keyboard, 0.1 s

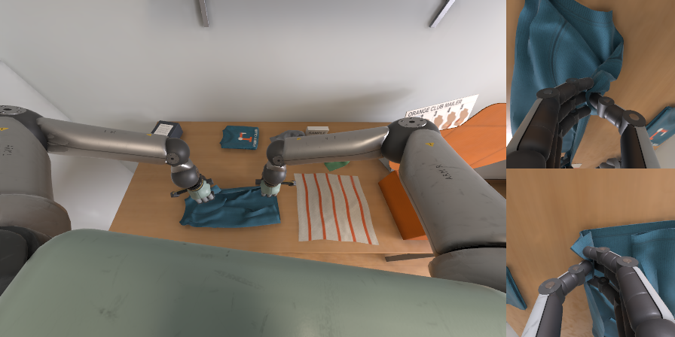R 66 683 330, 0 97 23, 1 23 -97, 0, tips 0 -7 145, 23 -1 145, 0 10 149, -23 -1 145. L -196 654 296, 0 98 20, -31 -19 93, 0, tips 0 7 143, 23 -5 145, 0 -11 146, -23 -5 145. Base. Head 7 57. Camera 1564, 0 84 54, 100 0 0

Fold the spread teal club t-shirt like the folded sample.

R> f3 s5 i1 L> f6 s6 i1 q2
